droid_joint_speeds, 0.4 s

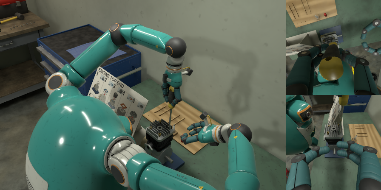R joints 11 106 3 121 -21 62 -168, 319 -217 288, -7 83 -56, 100 7 -1, 16, tips 0 -17 129, 12 16 130, -12 16 131. L joints 134 26 -73 84 -59 96 -17, 340 -107 373, 1 1 -100, -29 -96 -1, 17, tips 0 18 145, 12 -19 147, -12 -13 144. Torso joints 467. Base. Camera -285 -659 1017, 52 61 -60, 76 -65 0

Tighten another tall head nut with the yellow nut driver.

[0.01, 0.02, -0.03, 0.00, 0.02, -0.01, -0.03, 0.88, 0.000, 0.000, 0.000, 0.000, 0.000, 0.000, 0.000, 0.000, 0.000, -0.19, -0.08, 0.28, -0.01, -0.23, 0.20, -1.98, 0.98, 0.000, 0.000, 0.000, 0.000, 0.000, 0.000, 0.000, 0.000, 0.000, 0.001, 0.000, 0.000, 0.000]
